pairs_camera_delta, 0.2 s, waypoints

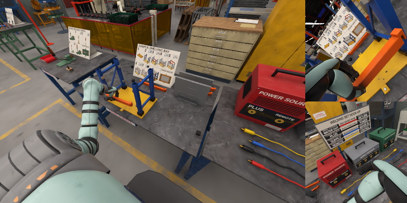R 483 58 106, -28 -17 95, 95 10 30, 81, tips 13 -10 103, 18 89 104, 3 90 105. L -249 -23 743, -2 64 77, -47 67 -57, 12, tips 12 -26 104, 18 -50 105, 3 -50 105. Base. Head 32 43. Camera 1404, -5 -67 -74

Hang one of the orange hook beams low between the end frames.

R: position x=+0 y=+0 z=+0 rotation rx=+0.1 ry=-0.1 rz=+0.3 thumb thumb_x=+0 thumb_y=+0 thumb_z=+0 index index_x=+0 index_y=+0 index_z=+0 middle middle_x=+0 middle_y=+0 middle_z=+0 | L: position x=+10 y=-11 z=+10 grip=-12 thumb thumb_x=+1 thumb_y=-11 thumb_z=-4 index index_x=+0 index_y=+7 index_z=-2 middle middle_x=+0 middle_y=+3 middle_z=-2 | base forward=+0 left=-1 turn_left=+0.0 | head pan=-0.6 tilt=-0.2
